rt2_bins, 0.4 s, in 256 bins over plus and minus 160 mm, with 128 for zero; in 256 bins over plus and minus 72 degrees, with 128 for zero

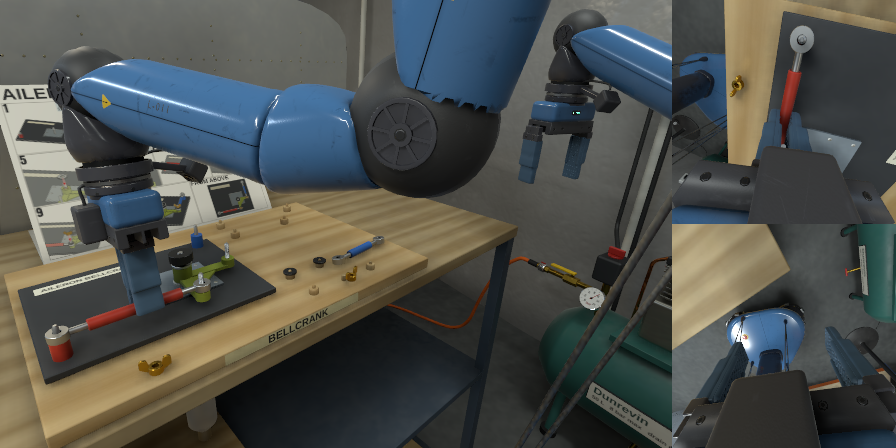R 417 -195 132, 0 0 -100, 0 -100 0, 94. L 328 472 61, -14 -6 -99, 92 36 -15, 11. Camera -108 415 308, 87 -33 -37, -35 -94 2

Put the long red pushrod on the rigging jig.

0 128 128 128 128 128 128 0 128 128 127 128 128 128 184
